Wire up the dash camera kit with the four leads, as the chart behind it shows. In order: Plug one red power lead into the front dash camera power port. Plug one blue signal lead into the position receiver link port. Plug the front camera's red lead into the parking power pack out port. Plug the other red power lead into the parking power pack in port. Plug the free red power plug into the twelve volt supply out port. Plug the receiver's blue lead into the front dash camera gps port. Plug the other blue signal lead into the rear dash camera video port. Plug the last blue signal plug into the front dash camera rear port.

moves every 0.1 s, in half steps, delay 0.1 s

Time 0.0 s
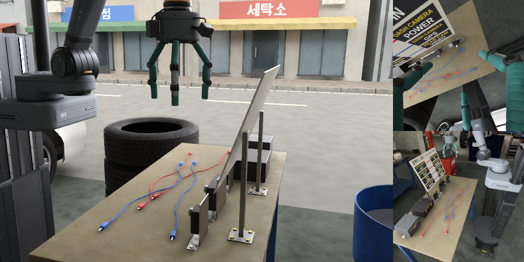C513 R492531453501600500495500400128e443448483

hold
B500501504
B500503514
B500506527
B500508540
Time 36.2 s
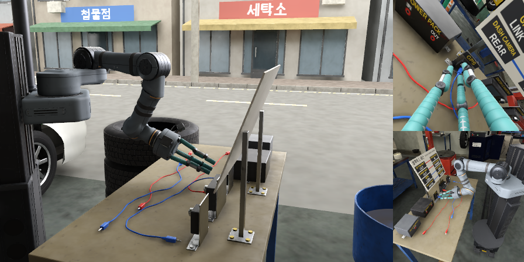C513 R514600536589540479539409491028e468515540

R506488590500460500500e518502478
R506490590500460500500
R508494588500458500500
R510496588500458500500
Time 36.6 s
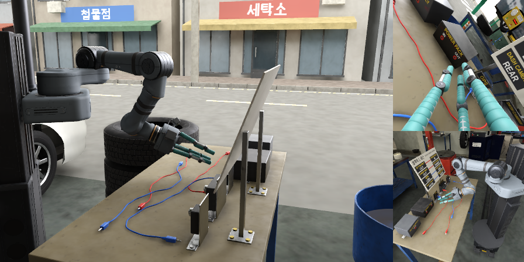C513 R515597554591541504541409502028e471515538

R512496588500458500500
R516500586500458500500
R520504584500460500500
R522508582500460502500
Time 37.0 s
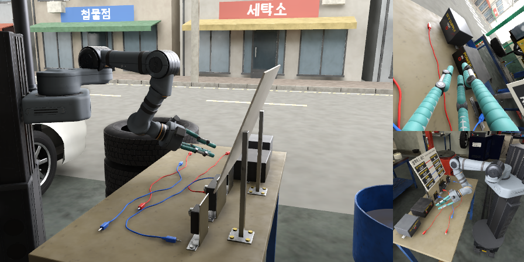C513 R518597573586541531538409515028e477513539

R524510582500458502500
R528514578500460500500
R530516576500460500500
R530516576500460502500
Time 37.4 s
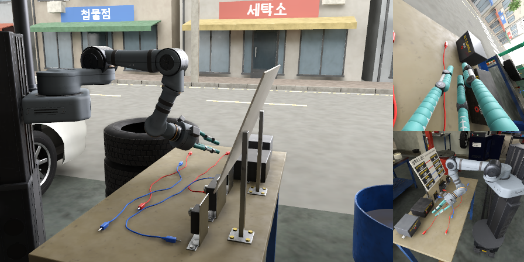C513 R523599590573541554532409525028e484512546

R532516572500462502500
R530516568500464500500
R524514554498472500500
R516510538498480500500
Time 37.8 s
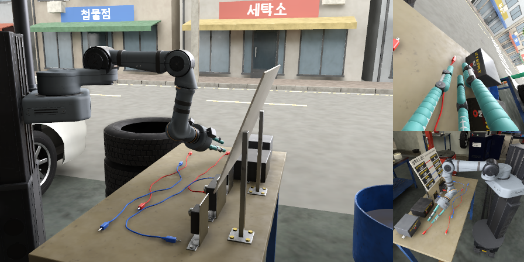C513 R530603606555541573524409533028e490514553

R508504520
R502500504500498500500
hold
R500500500
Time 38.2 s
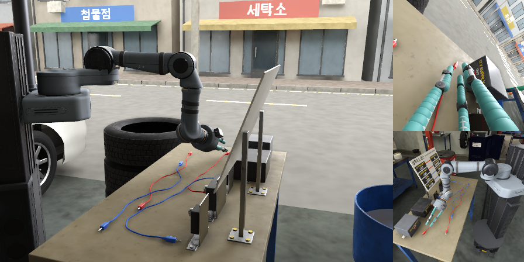C513 R532604612548542577521409536028e491515556

R504502504
R512504518500498500500
R520508532
R524514540
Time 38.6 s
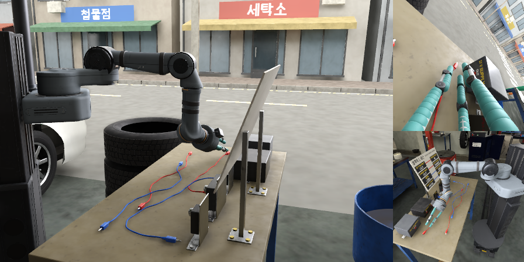C513 R533604613547541578521409536028e491515557

R524516540
R518518528498500500500
R510520514
R506520506
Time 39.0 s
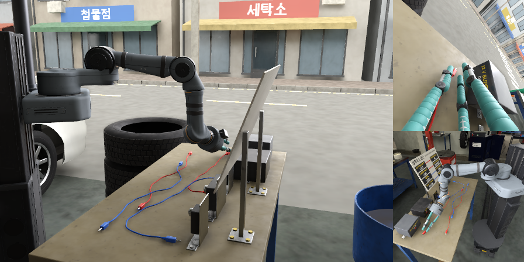C513 R538608621546542578521409536028e491519564

R502520504500500500472
R502516502
hold
R504506498
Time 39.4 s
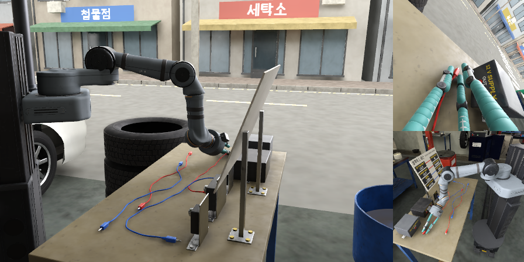C513 R538611622546542579521409536022e491523565

hold
hold
hold
hold
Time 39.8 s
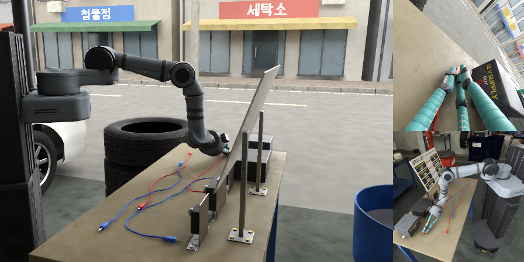C513 R539612622546542578521409536015e491524565

hold
hold
R492482500500502500500
R486460498500504500500
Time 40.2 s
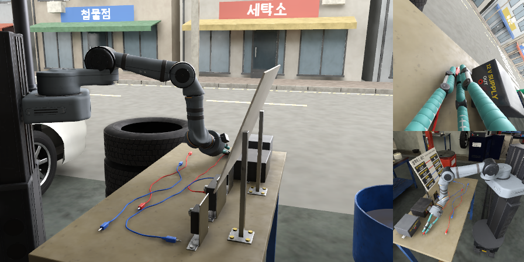C513 R539612622547542578521409536014e491524565

R480454488500512500500
R476462472500522500500
R474472458502530500500
R474480452502534500500
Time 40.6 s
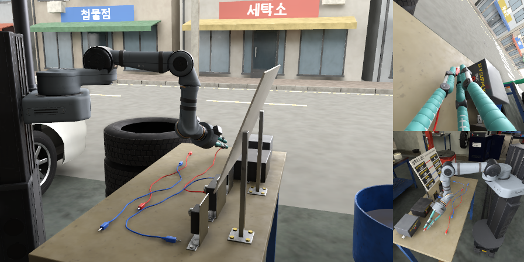C513 R534603618556542571525409534014e489514566

R476484448500536500500
R476482448500536500500
R478484450500536498500
R480488448500538498500
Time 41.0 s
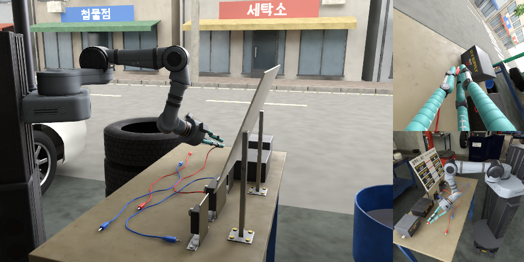C513 R528599607572542554534409526014e485510566

R480492446500538498500
R482494444500538498500
R484498444500538500500
R484500442500538500500
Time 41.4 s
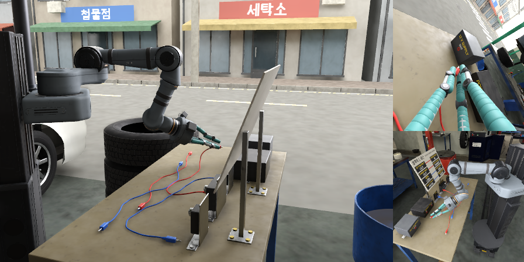C513 R524597595585542533539409516014e478510569

R486504442500538498500
R488508442500538498500
R490510440500538498500
R490514438500538500500
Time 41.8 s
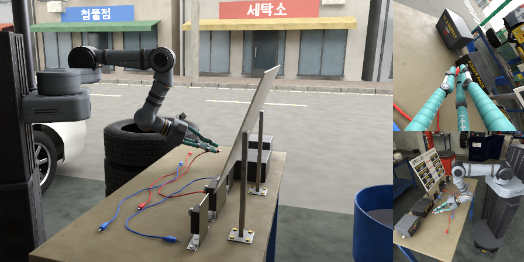C513 R521598583591541509541409504014e472511574

R490514438500538500500
R490514440498538500500
R496516442498536500500
R502518446500532500500
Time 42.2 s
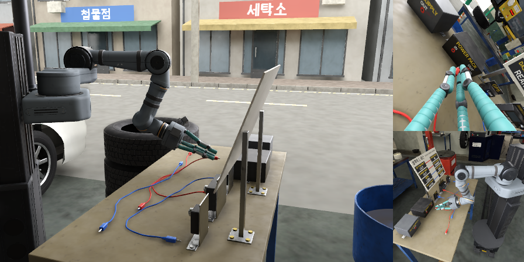C513 R519601570590541485541409494014e468513580

R516518458500522500500
R526516474500512500500
R520510488
hold
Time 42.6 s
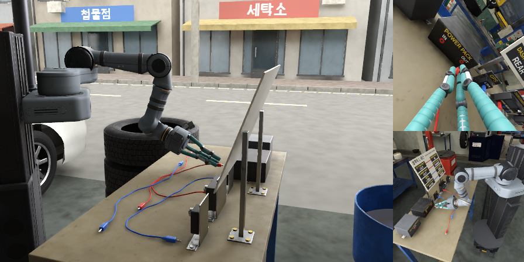C513 R523605562587541473539409488014e468516583

hold
hold
R514500494
R526500490
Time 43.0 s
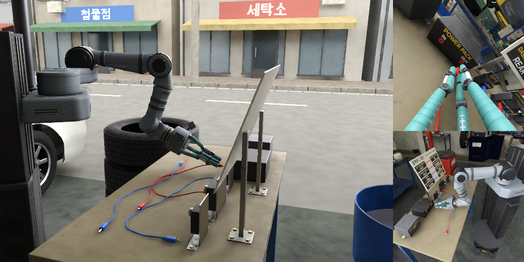C513 R524605562587541473539409488014e469516583

R526500490500500500500
R522498492
R516498494
R516500496
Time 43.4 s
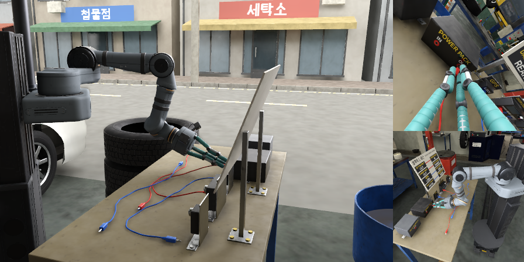C513 R529605559587541472539409488014e471516581

R516500496
R520500494
R526500492
R530500490
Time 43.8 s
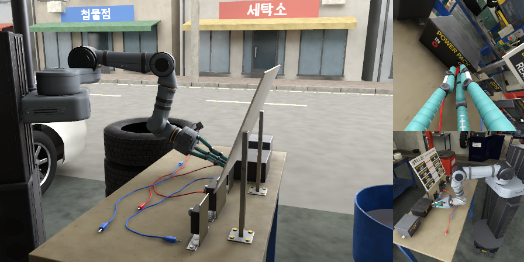C513 R531605559587542473540409488014e472515580

R530500490
hold
hold
R510498496
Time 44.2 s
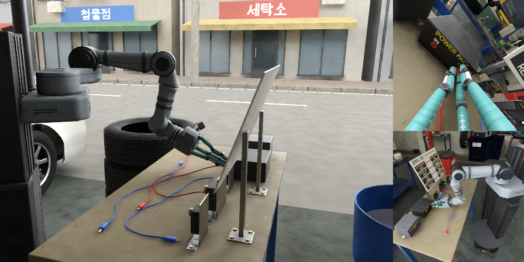C513 R532605559586543473541409488014e473515579

R500498500
R496498500
hold
hold
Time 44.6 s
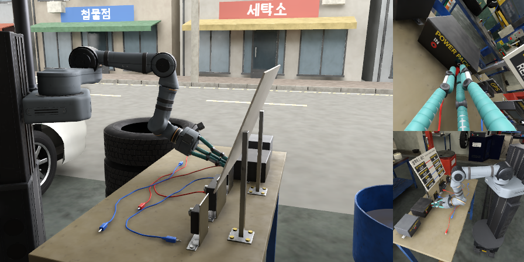C513 R532605559587541473539409488014e472515579

R498498500500502498514
R500498500
hold
hold
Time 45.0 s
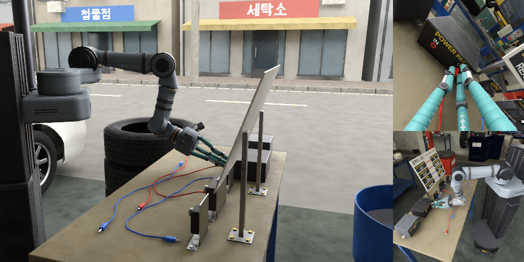C513 R532605559587541472539409487022e472516580

hold
hold
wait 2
R480488504
R458476508500502500495
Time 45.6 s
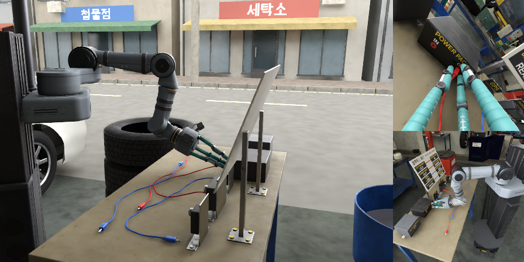C513 R532604559587540472538409487028e472516580

R446474494500512500500
R446478476500524500500
R448486460500534500500
R452490452498538500500
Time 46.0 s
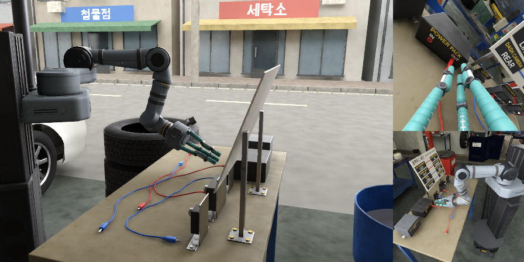C513 R520599556583541463537409483023e467511584

R452492448498540500500
R454492448500540500500
R454492448500540500500
R452494448500538500500
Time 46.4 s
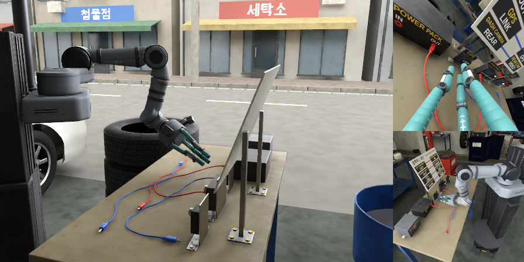C513 R510597545569541441531409473023e464509589

R452496450500538500500
R452498450500540500500
R452500450500540500500
R454502450500538502500
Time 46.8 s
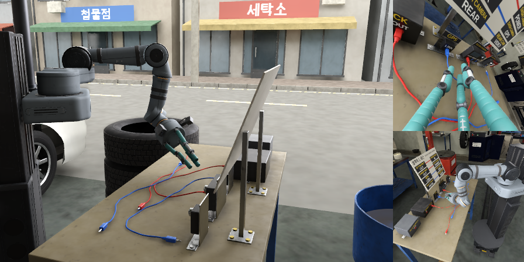C513 R500597534550541424522409465023e464507591

R454504450500538502500
R452506450500538500500
R452508452500538500500
R452510452500538500500
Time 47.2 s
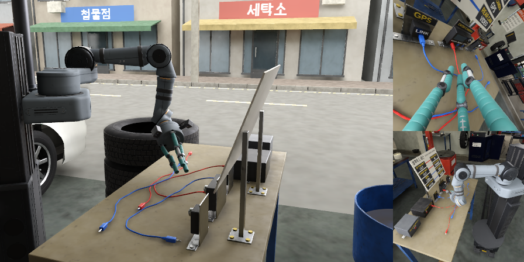C513 R490598523526542413512409460023e467508588

R452512450500538500500
R452514450500538500500
R454514452500538500500
R454514454500538500500
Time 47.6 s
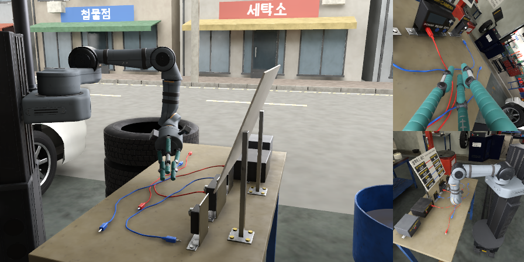C513 R479600513501542409499409458023e472510581

R454514454500536502500
R456514458500534502500
R466512466500526500500
R478506476500518498500
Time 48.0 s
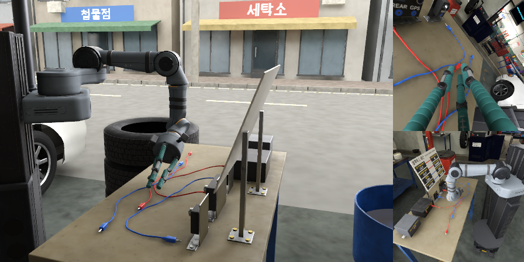C513 R470603503477542412489409460023e477514571

R488502488500510500500
hold
hold
hold
R496514492500498498500
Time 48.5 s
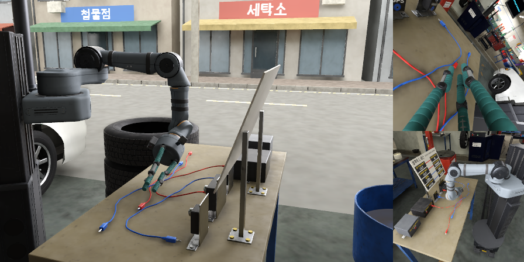C513 R468604501471542414487409460023e478515566

R492528482
R492534478500496500500
R494532478
R492522478
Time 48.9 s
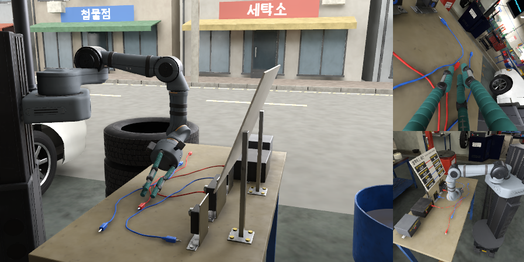C513 R466609498473542413487409460023e478520564

R494510478
R494504478
R492504472
R490504470
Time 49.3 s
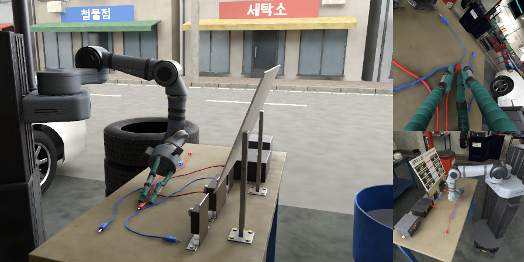C513 R465611494474542413487409460023e478522560

R492504472500498498477
R502500500500500500500
hold
R502498500500498500505
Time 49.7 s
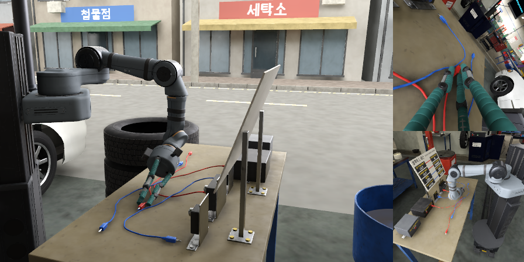C513 R464612491473542414487409460018e478522557

hold
R500500502
hold
R500500500
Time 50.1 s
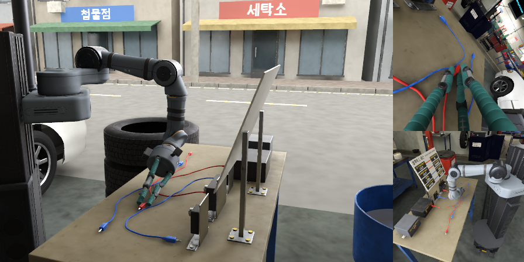C513 R465611492473542413487409460023e478522558

R498496496
R496492492500498500500
R494494488
R492498490
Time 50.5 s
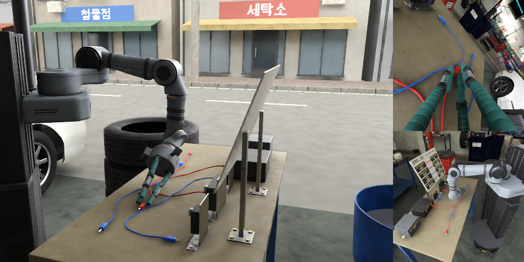C513 R464611491474542413488409460023e478521557

R486500496
R484500502
R484500506
R484500506
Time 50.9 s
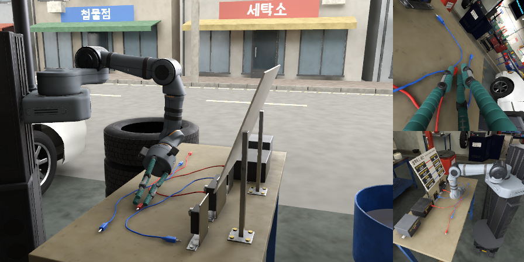C513 R462610490474542413488409460023e477521556

hold
R498500500
hold
hold
R500498500
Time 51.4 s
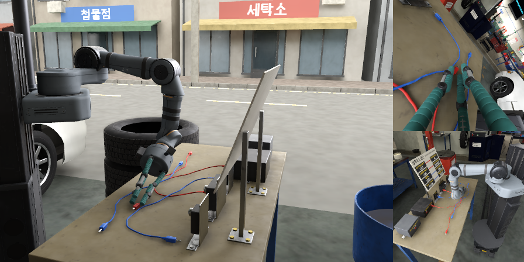C513 R459610490474542413488409460023e476520556

R500496498
R496496494
R492498492
R488500496
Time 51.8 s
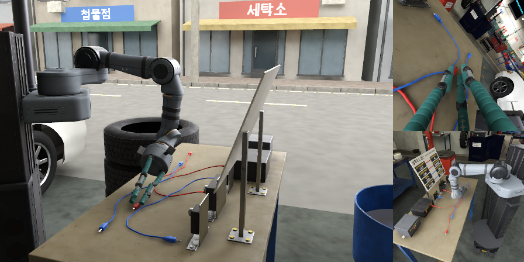C513 R459610490474542413488409460023e476520555

R486500500
R486500504
R488500506
R490502504
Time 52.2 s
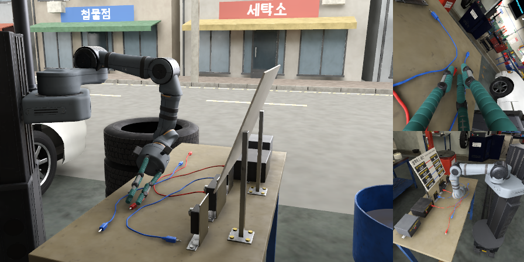C513 R456609490474542413488409460023e475520554

hold
hold
hold
R504500500500510500500
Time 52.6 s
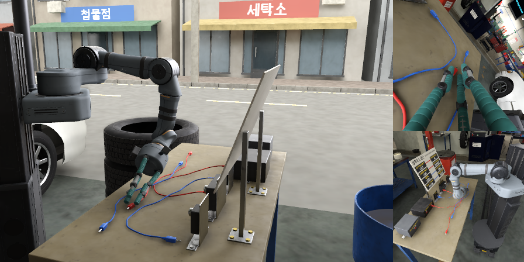C513 R455610490474542413488409460023e475520555

R508504498500520498500
R508512498500516500500
R502514500
R498508500
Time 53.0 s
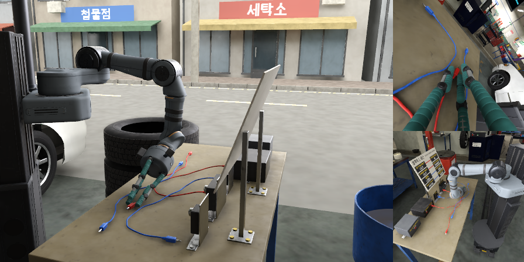C513 R457611490465542416484409461023e477521554

hold
hold
R498504500502500500477
R498506500
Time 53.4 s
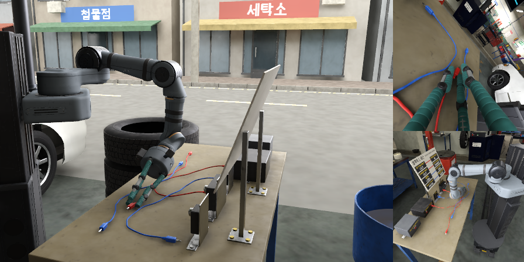C513 R457612490466541416484409462023e477522554

hold
hold
hold
R500502500
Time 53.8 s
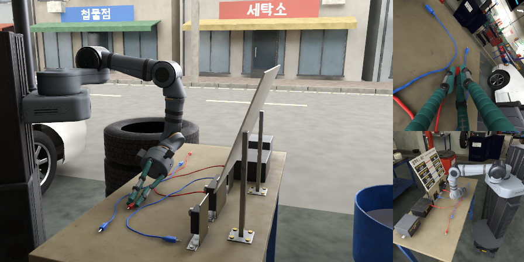C513 R456612490466542416484409461015e477522554

hold
hold
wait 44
R500504500
hold
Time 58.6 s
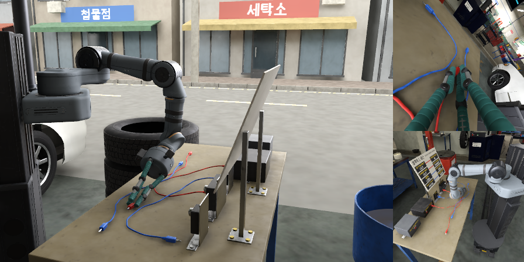C513 R456612490466542416484409461014e477522554

hold
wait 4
R502480502500498498500
R506458508500496498500
R520456528500486500500
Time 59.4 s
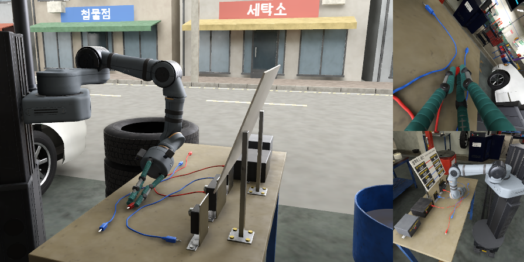C513 R457611490466542416484409461014e477521554

R534468550498476502500
R548476564498468502500
R552482570498464500500
R552484572500464500500
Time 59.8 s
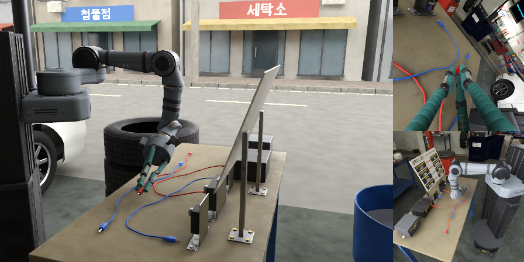C513 R464603499481542411490409459014e475513566

R552484572500462500500
R552486572500464500500
R552488572500464500500
R554490572500464500500
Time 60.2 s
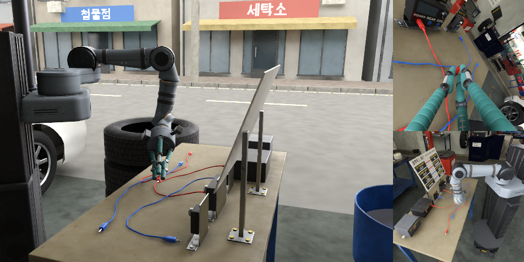C513 R475600515506542409502409458014e471510583

R554492572500462500500
R552494572498462500500
R552496572500464500500
R554498574500464500500
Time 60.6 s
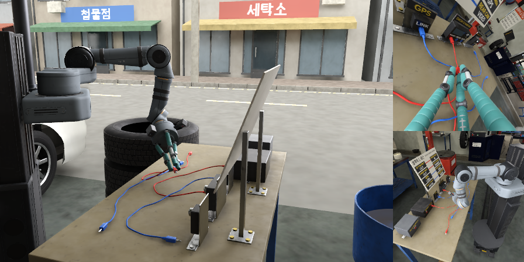C513 R486598531531541414513409461014e465508595

R554500574500462500500
R554504574500462500500
R552506574500462500500
R552508574500462500500
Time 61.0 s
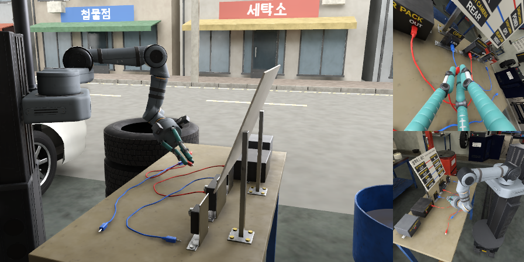C513 R498598547553541426524409466014e461508603

R552510574500462500500
R552510574500464500500
R552512574502464500500
R552512576502462500500
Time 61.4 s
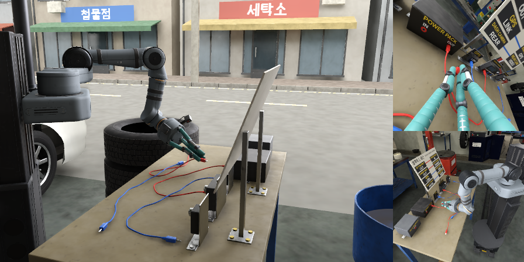C513 R509599563571541443532409475014e458511607

R552512574500462500500
R554514568500464500500
R554516558502468500500
R550516534502478502500
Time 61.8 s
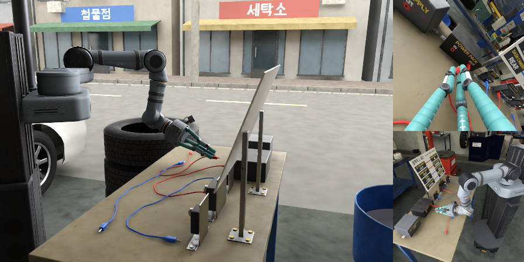C513 R521602579584540463537408484014e460514607

R544512510500488500500
R526508496
hold
hold
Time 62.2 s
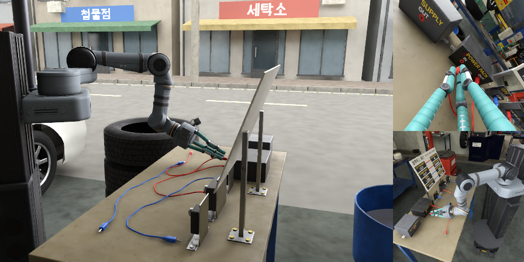C513 R529605584587540473539408488014e464516604

hold
R514500494
R526500490502500502500
R528500490502500502500
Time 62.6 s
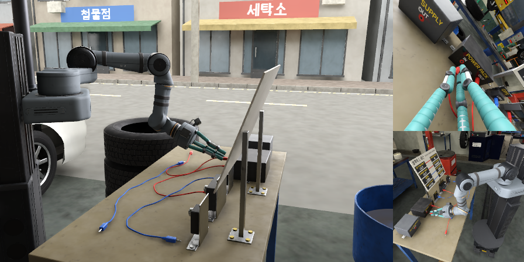C513 R530605583587540473538408488014e464516603

R522500492
R516498494
R514500496
R516500494
